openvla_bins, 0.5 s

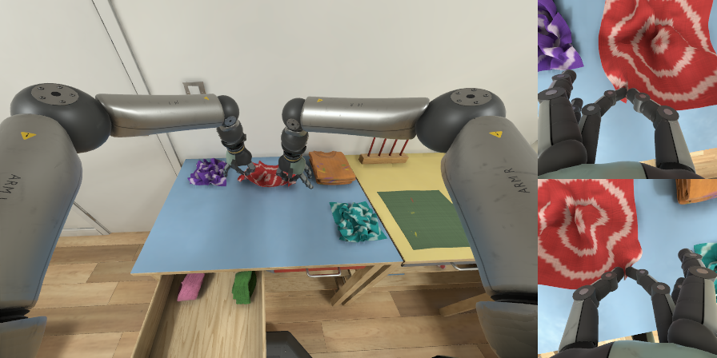R 83 -1 705, 4 50 87, 99 12 -12, 0, tips 0 -14 146, 23 77 145, 0 4 148, -23 83 144. L -99 -27 733, 7 51 86, 97 15 -17, 0, tips 0 8 145, 23 -77 145, 0 -7 147, -23 -77 146. Base. Camera 1409, 0 -72 -69

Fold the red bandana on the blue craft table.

125 120 67 123 142 142 0 128 126 129 128 126 129 128 132 131 128 126 129 120 113 75 125 133 136 0 128 128 128 128 128 128 128 128 128 128 128 128 128 128 128
